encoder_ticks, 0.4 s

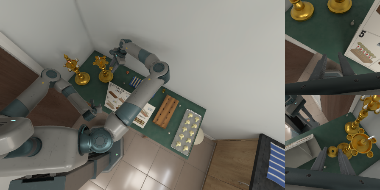R joints 103 47 -118 90 -50 65 97, 609 -238 298, -17 47 -87, 94 35 0, 37. L joints 73 -11 -125 118 41 -97 146, 370 -88 86, 50 4 -87, 8 -100 0, 39. Torso joints 855. Base. Camera 51 -370 1227, 33 -10 -94, -6 -99 9
3220,2582,705,3069,1484,2786,3151,37,2873,1922,629,3395,2518,939,3705,39,855,0,0,2048

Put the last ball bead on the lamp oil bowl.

3255,2470,746,2955,1534,2832,3226,27,2873,1922,629,3395,2518,939,3705,39,855,0,0,2048
